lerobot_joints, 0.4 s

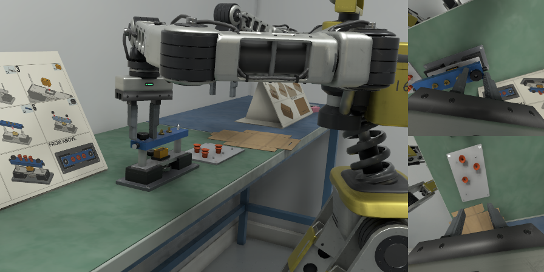R joints 89 79 -71 133 -78 103 -12, 300 -292 167, 0 0 -100, 92 -39 0, 51. L joints 89 23 -85 93 89 -95 -165, 451 60 112, 0 0 -100, 81 58 0, 34. Torso joints 396. Base. Camera 255 1020 331, 7 -97 -22, -100 -8 5
{"right_j1.pos": 88.7, "right_j2.pos": 78.9, "right_j3.pos": -70.5, "right_j4.pos": 133.0, "right_j5.pos": -77.6, "right_j6.pos": 103.3, "right_j7.pos": -11.7, "right_grip.pos": 46, "left_j1.pos": 89.0, "left_j2.pos": 23.1, "left_j3.pos": -84.7, "left_j4.pos": 92.6, "left_j5.pos": 89.3, "left_j6.pos": -95.1, "left_j7.pos": -165.0, "left_grip.pos": 31, "t1.pos": 395.8, "forward.pos": 0.0, "left.pos": 0.0, "turn_left.pos": 0.0}

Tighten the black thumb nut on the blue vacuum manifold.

{"right_j1.pos": 88.1, "right_j2.pos": 79.2, "right_j3.pos": -70.9, "right_j4.pos": 133.3, "right_j5.pos": -78.3, "right_j6.pos": 102.6, "right_j7.pos": -11.8, "right_grip.pos": 46, "left_j1.pos": 88.3, "left_j2.pos": 23.2, "left_j3.pos": -85.0, "left_j4.pos": 92.7, "left_j5.pos": 88.8, "left_j6.pos": -94.5, "left_j7.pos": -130.2, "left_grip.pos": 31, "t1.pos": 400.2, "forward.pos": -0.1, "left.pos": 0.0, "turn_left.pos": 0.0}
